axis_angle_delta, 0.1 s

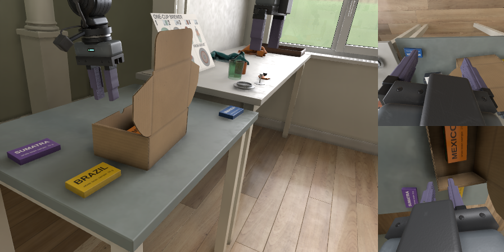R -26 -73 148, 9 8 -99, 98 17 10, 30. L 253 227 278, 0 0 -100, -18 -98 0, 94. Base. Camera 453 -542 357, -43 81 -39, 87 50 8

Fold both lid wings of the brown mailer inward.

right position: 1.8 -4.3 3.8; rotation: 0.58 -0.74 0.33 10.8; gripper: 3.5
left position: -3.3 -1.5 -0.2; rotation: -0.01 0.05 -1.00 14.3; gripper: 7.1
base: 0.0 0.0 0.0
